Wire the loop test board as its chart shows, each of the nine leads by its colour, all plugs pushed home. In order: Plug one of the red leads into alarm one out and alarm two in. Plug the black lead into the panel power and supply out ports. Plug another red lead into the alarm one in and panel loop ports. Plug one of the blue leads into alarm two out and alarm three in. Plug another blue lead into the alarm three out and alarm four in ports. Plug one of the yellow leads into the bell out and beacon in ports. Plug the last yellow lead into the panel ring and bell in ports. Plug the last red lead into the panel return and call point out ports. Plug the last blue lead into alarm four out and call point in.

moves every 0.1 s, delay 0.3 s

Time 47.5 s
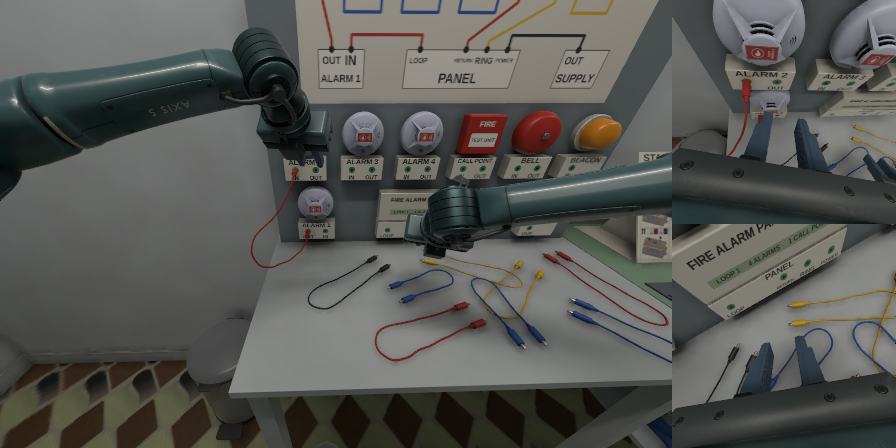C532 R555577355523571567594501467028e605513286 L491534365519570569596500474028e415513295 E498531

R510501500 L521544497499513499500
R503500500 L520548499499513500500e504523509
L520548499500512500500
L519547499500512500500
L519549499500512500500
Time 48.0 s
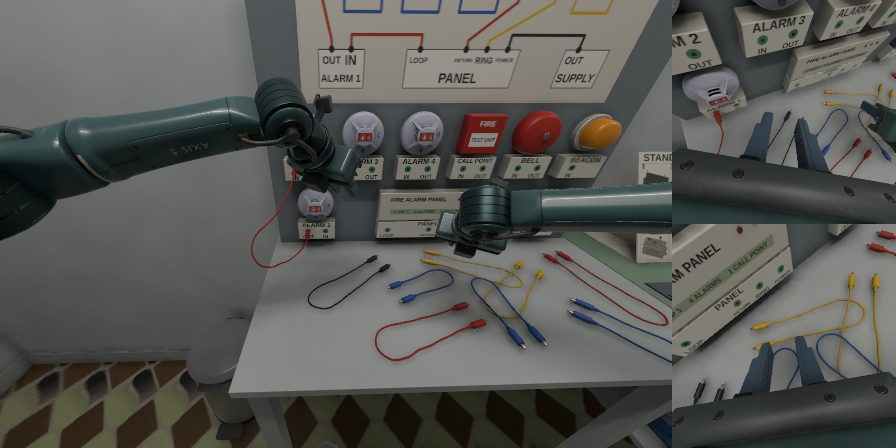C531 R572578355534571562588501452028e613519281 L507549358540570559583500443028e416522299 E498531

L519548499500511500500
L519546499500511500500
L516541499500510500500
L512530499500508500500e508515503
L508520499500505500500
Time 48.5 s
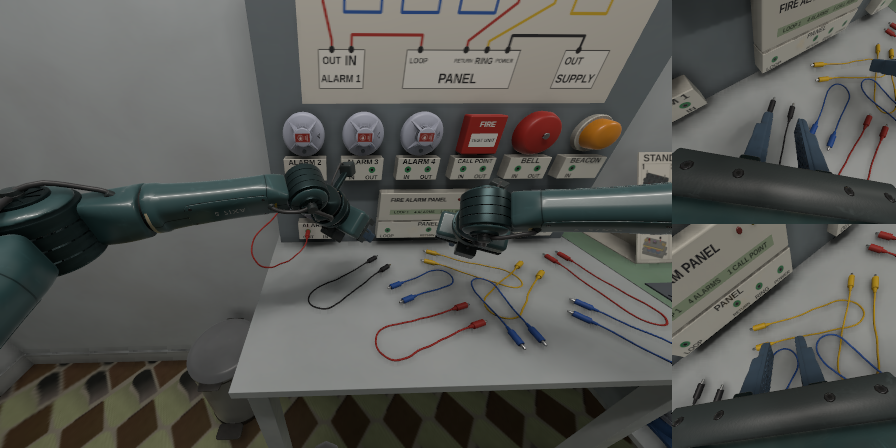C531 R572578355534571562588500452028e613519281 L518576357552571547567500426028e420537303 E498531

L504509500
hold
hold
hold
hold
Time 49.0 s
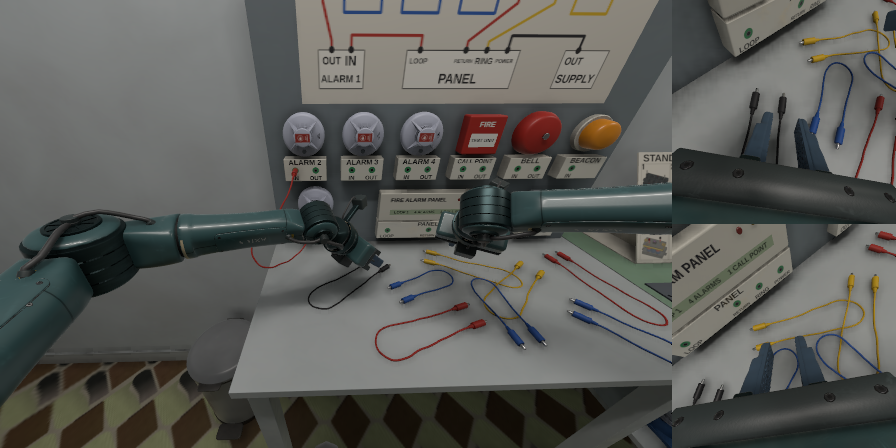C531 R572578355534571562588500452028e613519281 L524591357558571541558500418028e424545304 E498531

hold
L499500500
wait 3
L505505503
L511512507500499500500
L516519511500497500500
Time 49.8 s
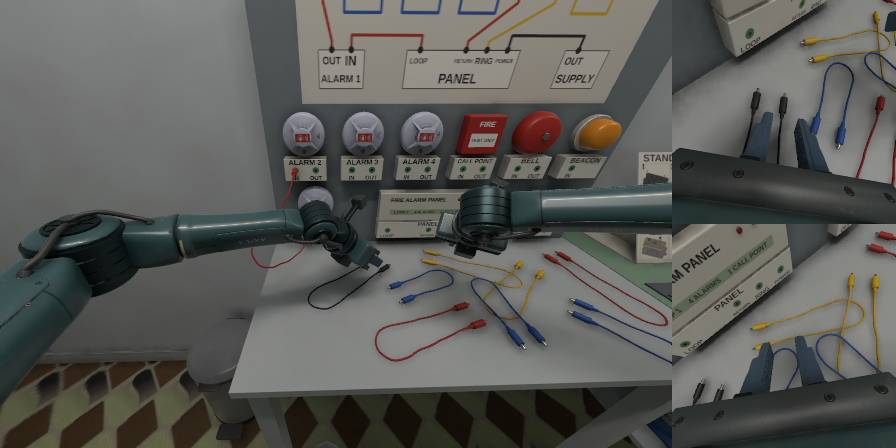C531 R572578355534571562588500452028e613519281 L524591357558571541558500418028e424545304 E498531

L519523514500497500500
L516521512500498500500
L511518508500498500500
L505512504
L502508502
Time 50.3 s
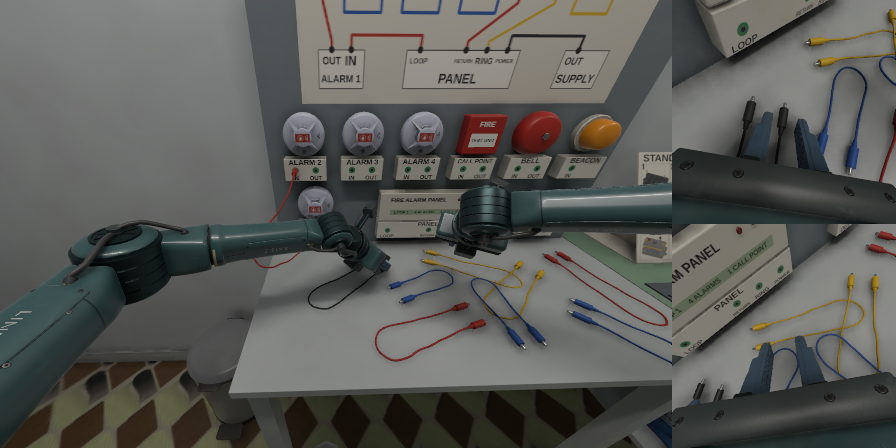C531 R572578355534571562588500452028e613519281 L532599363556571542560500420028e432549306 E498531

hold
hold
hold
L501503500500500500472
hold
hold
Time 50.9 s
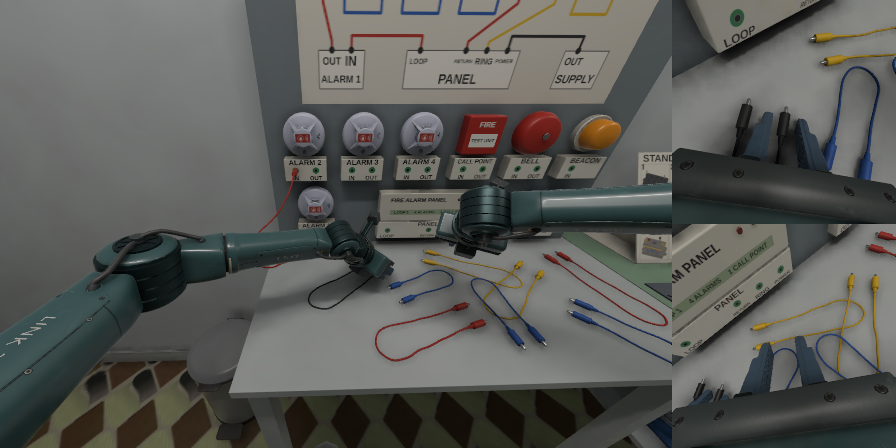C531 R572578355534571562588500452028e613519281 L534604364556571543561500421028e437553306 E498531

hold
hold
hold
R501499496499502500500 L500500501
R502498488497503501500 L500494501
R503495476495505503500 L499487496500501500500
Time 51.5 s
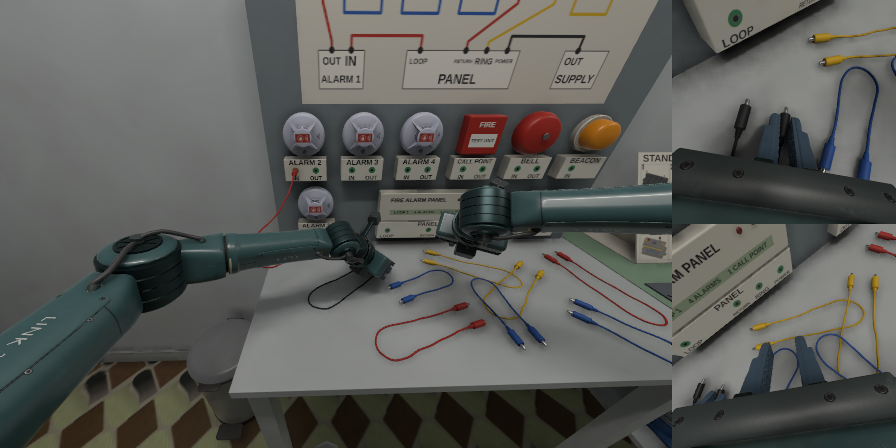C531 R572578355534571562588500452028e613519281 L534604364556571543561500421012e437553306 E498531

R506492462492508505500 L499480486500505500500
R503492459491510506500 L498480472500509500500
R496495467491510506500e501493494 L497486458500513500500e475489497
R484500486492508505500 L495491449500516500500e474491496
R471506506494507504500 L495492444500518500500e475494495
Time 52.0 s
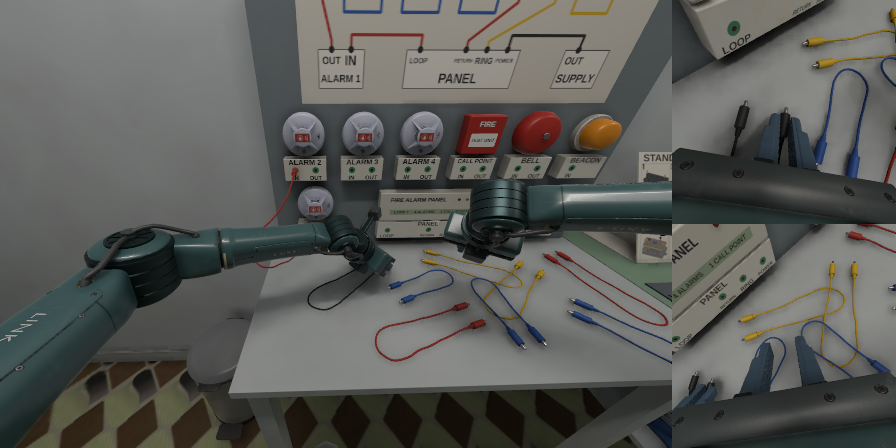C532 R573576344535577554584500445028e616519276 L534599361557571542559500419012e435550306 E498531

R462510519495506504500 L495492441499519500500e476497494
R458511526496504504500 L495492442499519500500e479498494
R456512528496504504500 L496493442499518500500e483496495
R456512528497504503500 L496494445499517500500e488496496
R457511529497504503500 L496494454499515500500e491497497
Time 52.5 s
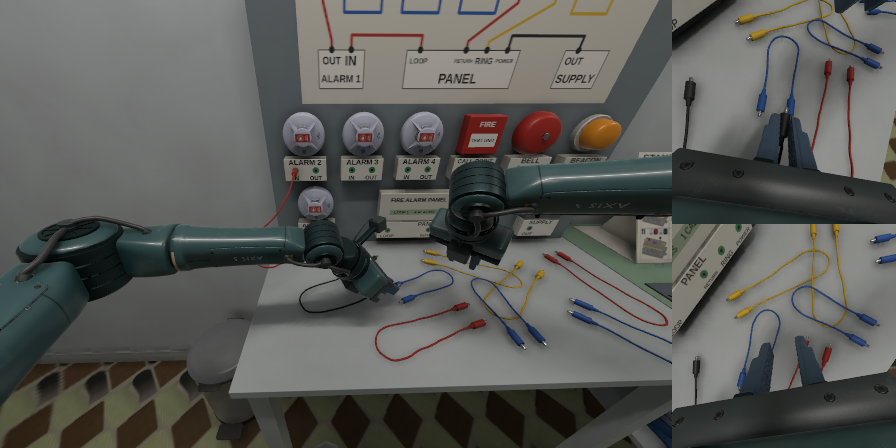C532 R562577340534586538574500433028e608515284 L531593334567571524533501406012e421546304 E498531

R457511529497504504500 L497495467500511500500
R458512528497503504500 L499498481500507500500
R460511527498503504500 L500499492
R467509523499503503500
R477506516499502502500 L500500500
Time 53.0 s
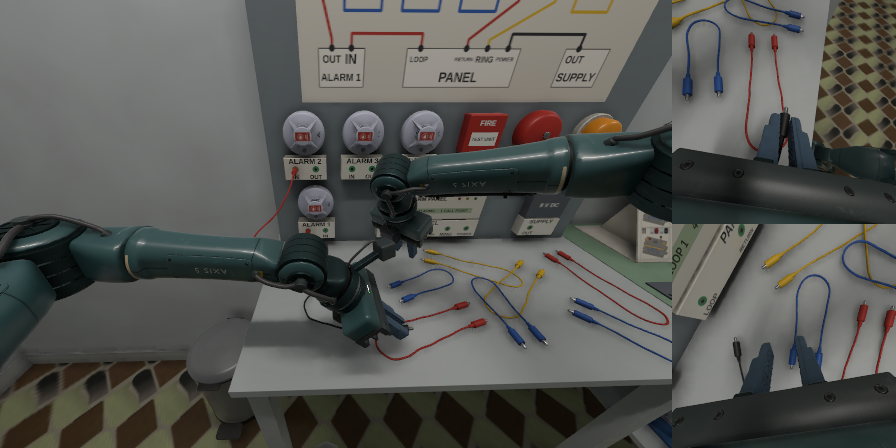C531 R538582356532590529568499427028e583517301 L529588308570571504505501400012e415544301 E498531

R487503509
R496501504
hold
hold
hold
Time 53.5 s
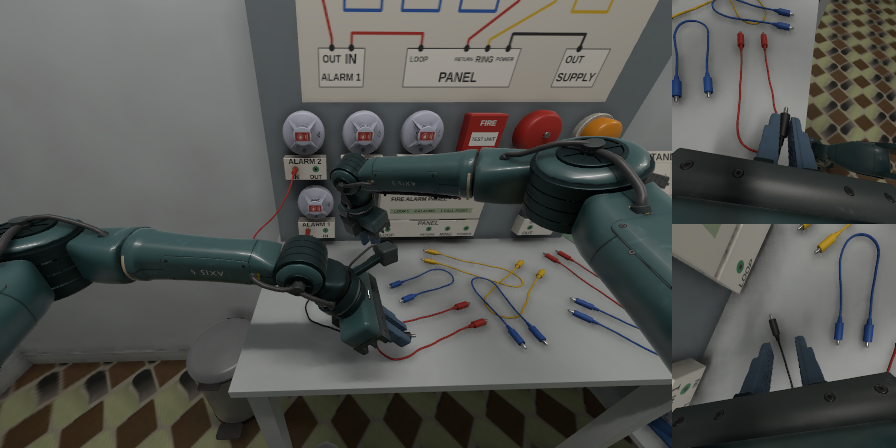C532 R523586366529593524565499424028e565524307 L528588305571571502502500400012e415544301 E498531

R502506504500499500500
R504514509500498500500
R506523513500497500500
R507527515500495500500
R507527514500495500500
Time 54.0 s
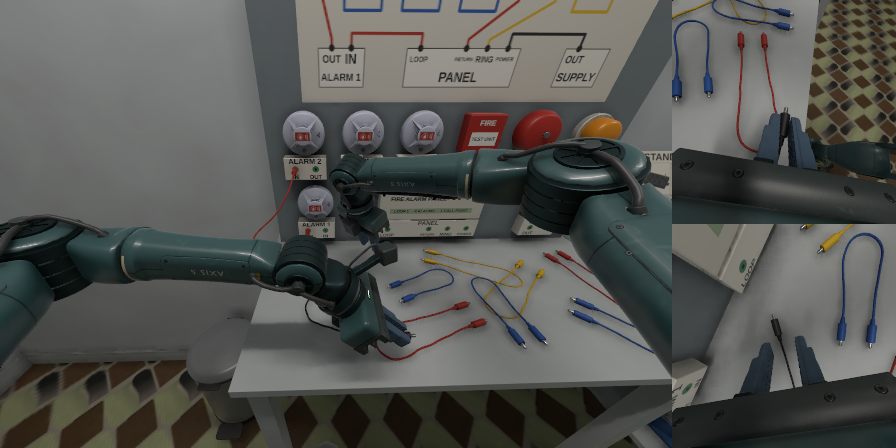C531 R523587367528593524566500425028e565524308 L528588306571571502502500400012e415544301 E498531

R506524510501495500500
R503516506501489500500
R501508503500481501487
R500503501500474501500e520496497
R500501500500470500500
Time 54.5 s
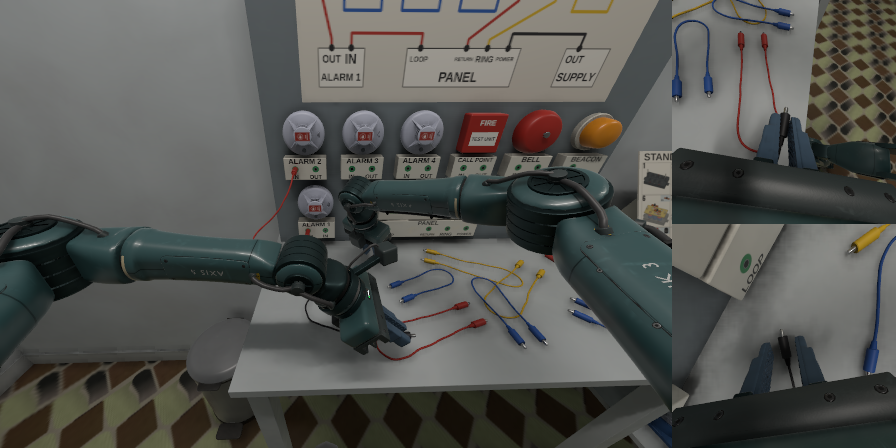C532 R526601374526593527571500430028e564533309 L528588306571571502502500400012e415544301 E498531

R499500500500468500500
R499500500500467501500
R499500500500467501500
R499500500500467500500
R499500500500468500500
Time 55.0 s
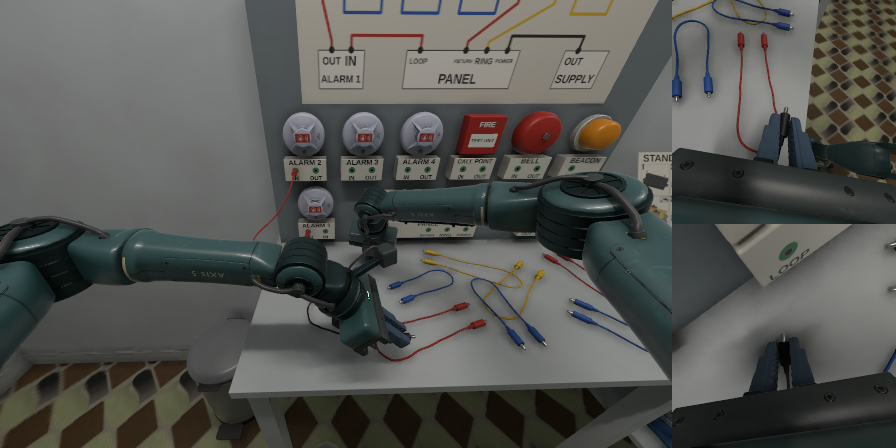C531 R526604375510593536596500473015e575533308 L528589306571571502502500400012e415544301 E498531

R500501499501471500500
R500502499503479501500
R500503500506489503503
R501502500515496506500
R502503500522499510500
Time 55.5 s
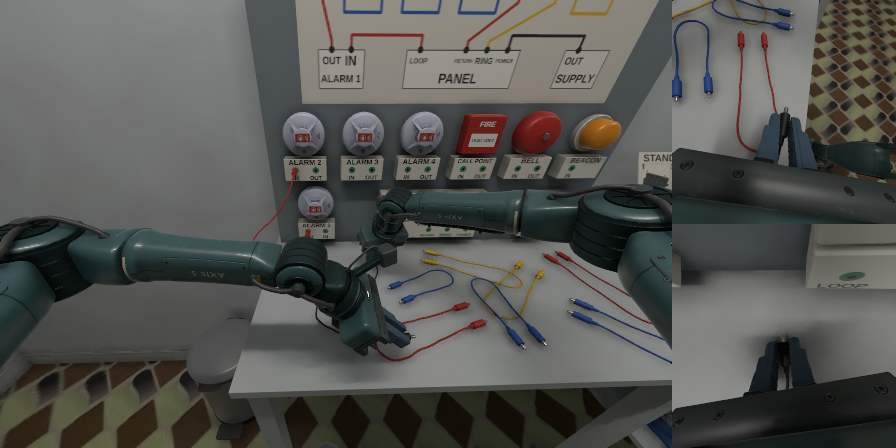C531 R526604375488593536595500532015e585536305 L528589306571571502502500400012e415544301 E498531

R502503499521500510500e525507487
R501503498515500508500
R500504498507500504500
hold
hold
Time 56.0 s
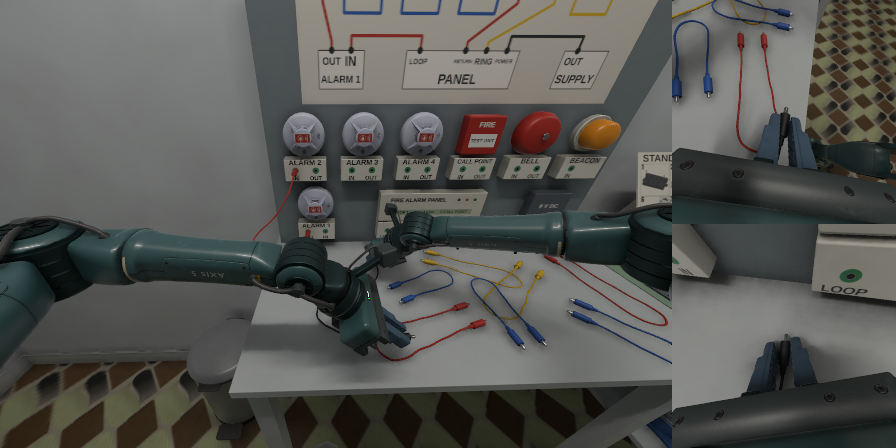C531 R526604375473576560591499542018e597539299 L528589306571571502502500400012e414544302 E498531

hold
R501503498498507500500
R502501498498512500500
R502501499499509500500
hold
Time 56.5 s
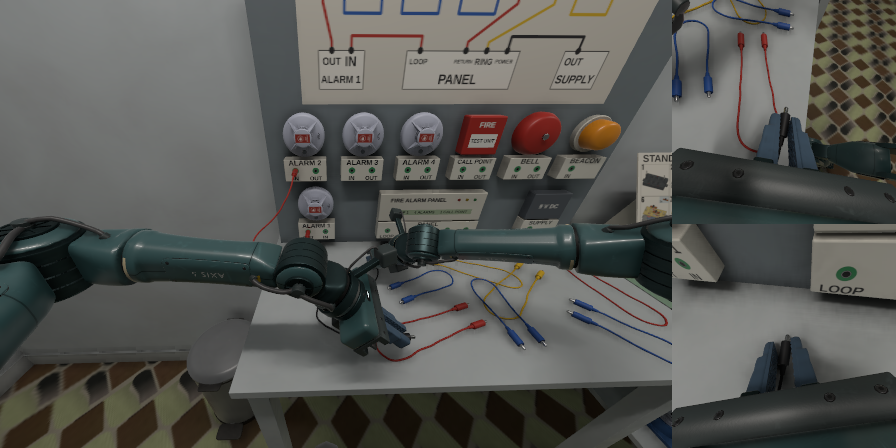C531 R526604375470570565590499543018e600541297 L528589306571571502502500400012e415544301 E498531

hold
R500501500500501500491
R500501500500500500491
R500501500499500500491
R500501500499500500494
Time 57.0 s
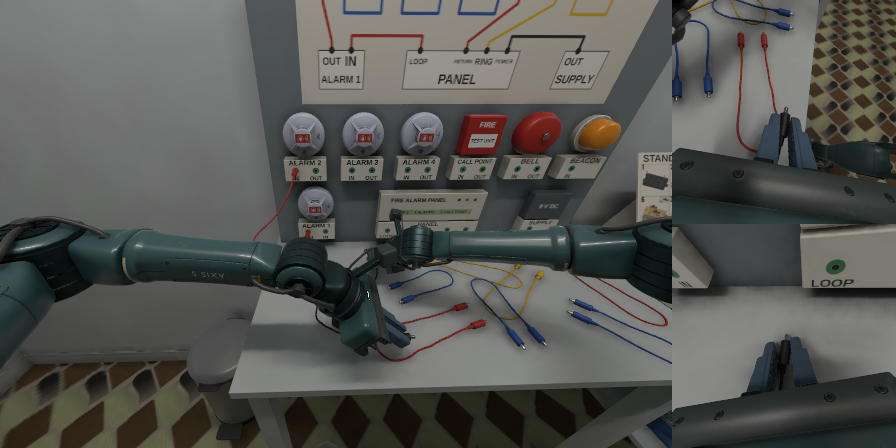C531 R527604374477570567595500532018e599542298 L528589306571571502502500400012e415544301 E498531

R499501500500500500494
R499501500500500500494
R499500500
R500496500 L500498500
R500490500 L499495500
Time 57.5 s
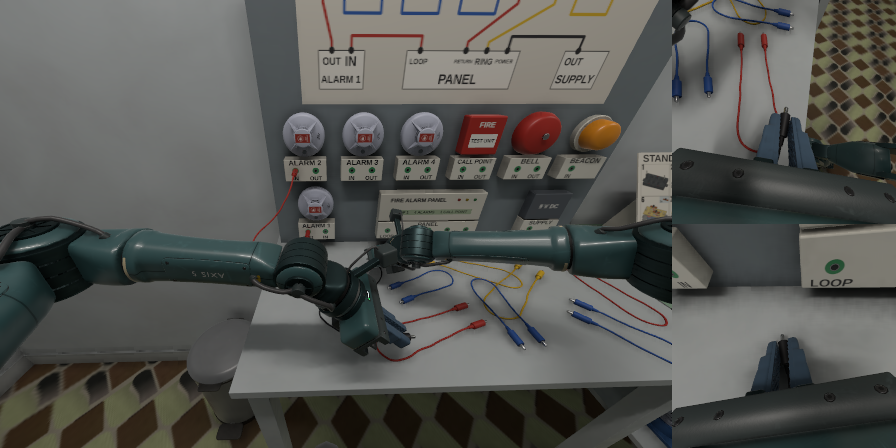C531 R527604374478570568595500532012e599542298 L528589306571571502502500400012e415544301 E498531

R500479499 L495490502500497500500
R500471496500501500500e504482496 L489485505500494500500
R502466492500502500500e504478495 L479479510500488500500
R503465488499504500500 L469475515500482500500
R502463486500504500500 L462472518500478500500
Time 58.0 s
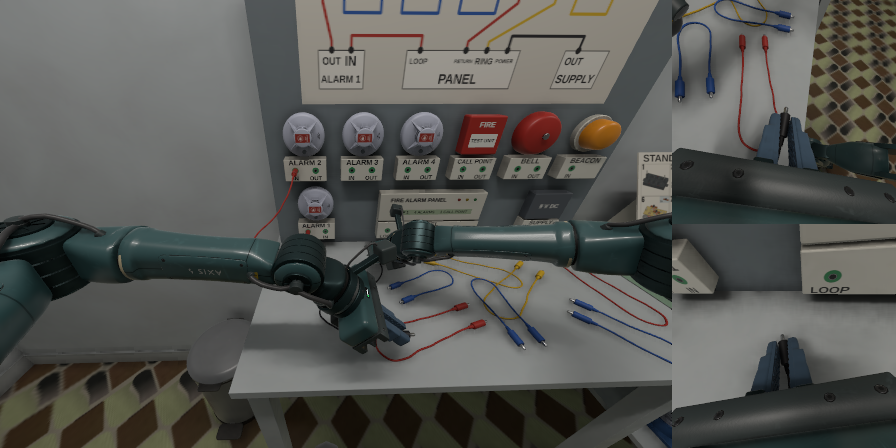C532 R527599374478571567595500532012e599540298 L528587306571571503504500400012e414543301 E498531

R502464485500504500500 L458472519500477500500
R503463484500505500500 L456471521500476500500
R503463484500505500500e503480492 L457471520500476500500
R503463484500505500500e502480492 L456471520500476500500
R503463484499505499500e502481492 L456471520500475501500
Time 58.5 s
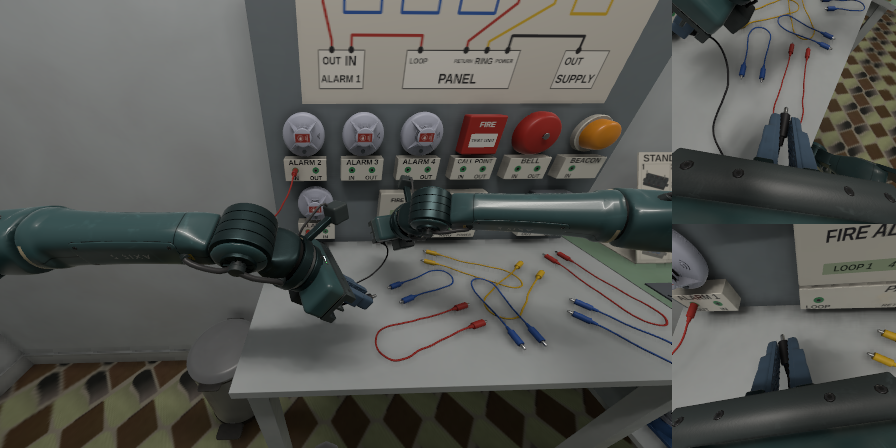C532 R528579367482570569597500525012e603530294 L510573314566571526537500407012e399534292 E498531

R502464485499505499500e500481493 L456472521499475501500
R499464486500504500500e497481494 L457472522499476500500
R489467489500504500500e488481500 L459473525500476500500
R478469493500505500500e477479507 L462473529500475501500
R467471497500505500500e465477512 L463473534500475501500
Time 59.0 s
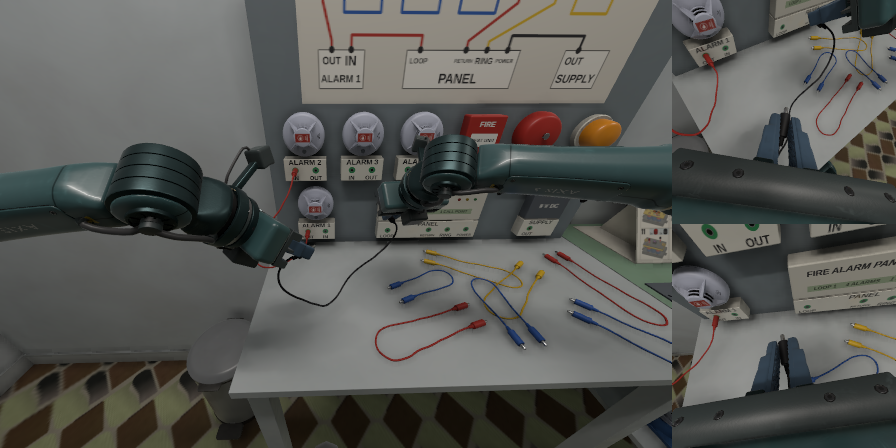C531 R529559358489571570599500516012e604519289 L486557325547571553575500434012e387527280 E498531

R460474500500505500500 L466475535500475500500
R457476501500504500500 L468476535500476500500
R460478501500504500500 L471478532501478501500e512485506
R469483500501503500500 L478483525501483501500e511487505
R480489500501502500500 L485489517500489501500
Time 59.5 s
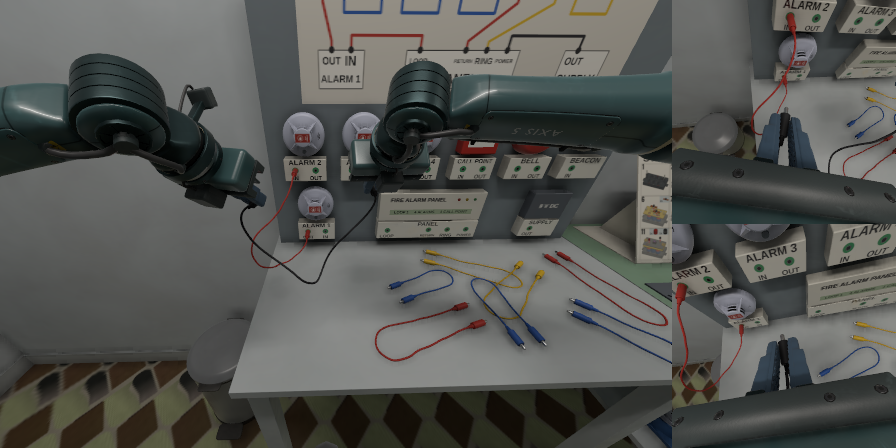C531 R516542355495571570600500507012e590507293 L465542342518571568597499476012e387520277 E498531

R491494501 L493495508500495500500
L499498502
L501499500501500500500
hold
hold
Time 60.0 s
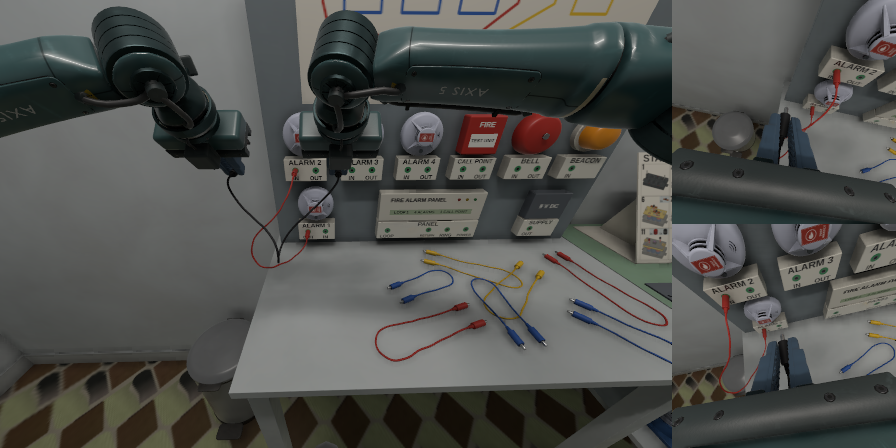C532 R501534355499571571600500502012e574502296 L454534354499571570600500502012e391515279 E498531

B499498500
B499496500
B499494500
B499492500
B499489500
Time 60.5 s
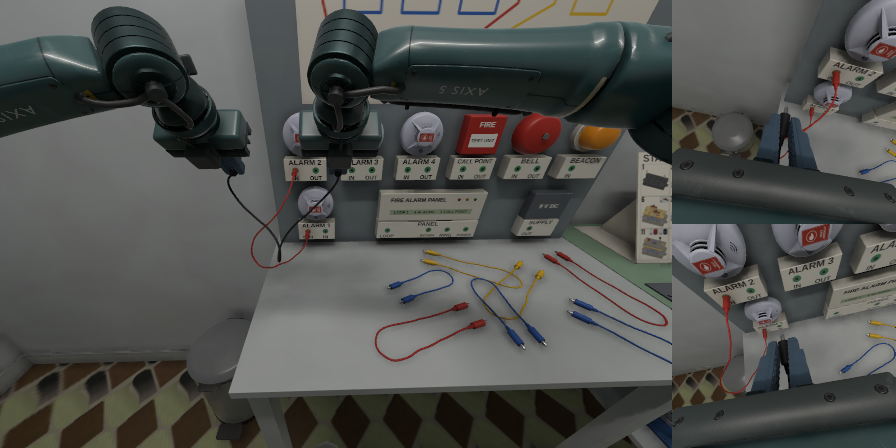C532 R501534355499571571600500502012e574502296 L454534354499571571600499502012e391515279 E498531

L500500500 B498487500
B498485500
B498483500
B497480500
R500500500 B497477500
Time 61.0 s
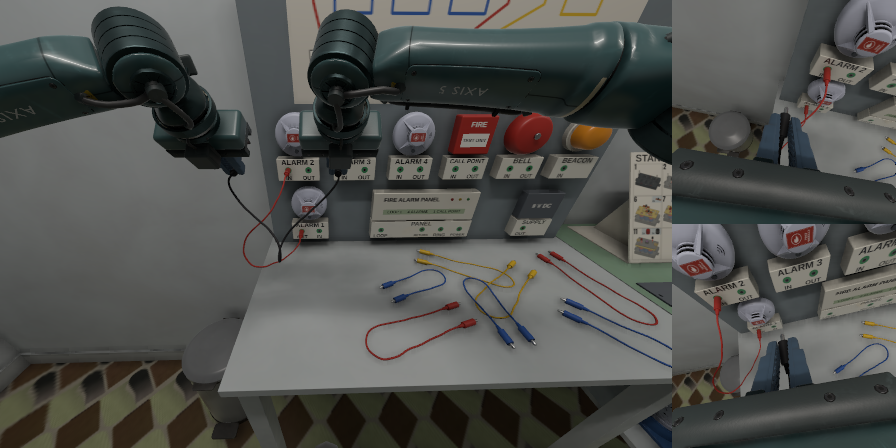C532 R501534355499571571600500502012e574502296 L454534354499571571600500502012e391515279 E498531

B497476499
B497474499
B496472500
B496471500
B495469500
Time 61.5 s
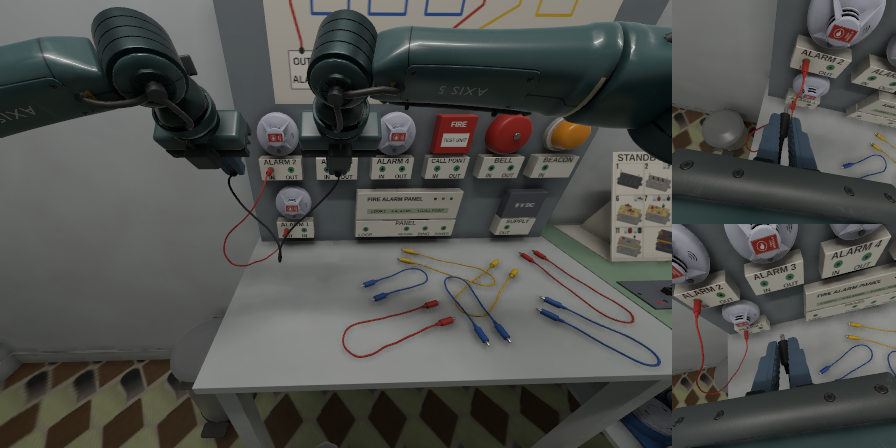C531 R501534355499571571600500502012e574502296 L454534354499571571600500502012e391515280 E498531

B495468500
B496466500
B496465500
B495464500
B495463500
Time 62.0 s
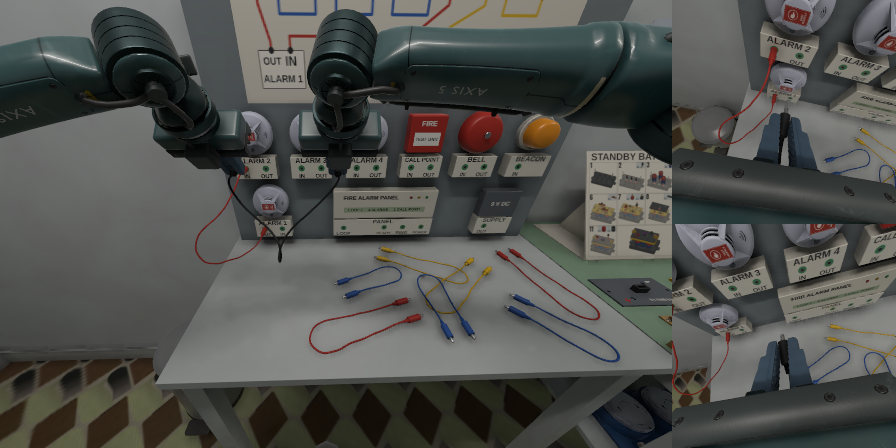C532 R501534355499571571600500502012e574502296 L454534354499571571600500502012e391515280 E498531

B495462500
B494461500
B494461499
B495461499
B495460500
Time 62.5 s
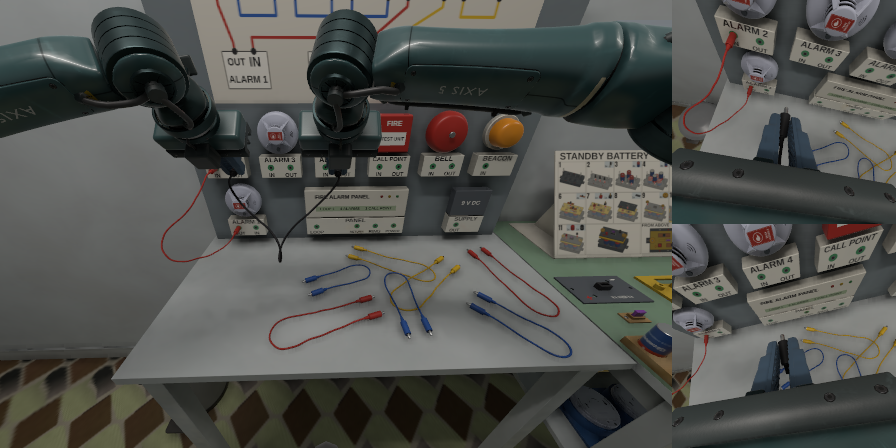C531 R501534355499571571600500502012e574502296 L454534354499571571600500502012e391515280 E498531

B495460500
B494460500
B494461500
B495462500
B495462500
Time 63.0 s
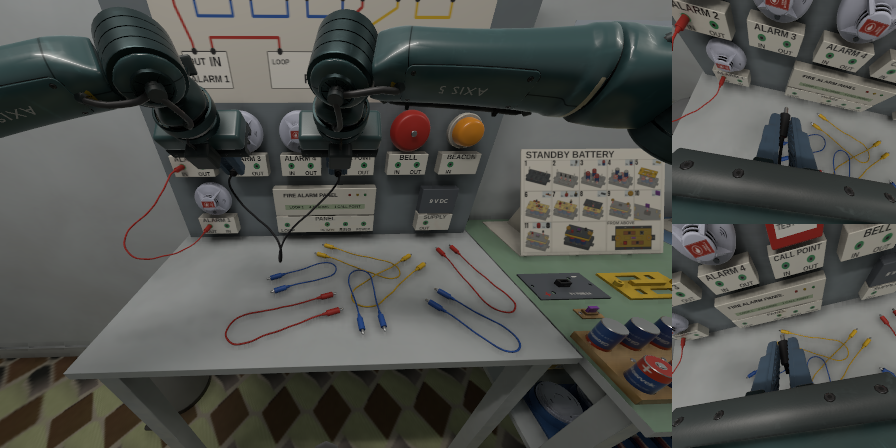C532 R501534355499571571600500502012e574502296 L454534354499571571600500502012e391515280 E498531

B495462500
B495463500
B495464500
B495466499
B496467499
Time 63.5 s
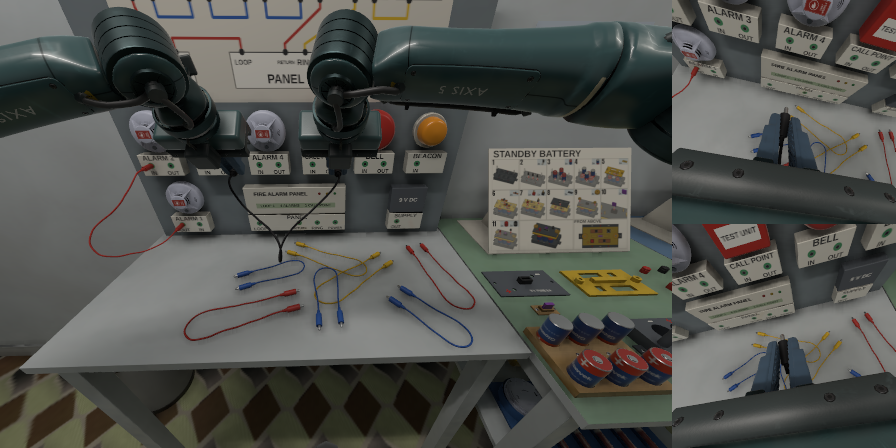C532 R501534355499571571600500502012e574502296 L454534354499571571600500502012e391515280 E498531

B496468500
B496470500
B496472500
B496474500
B496475500
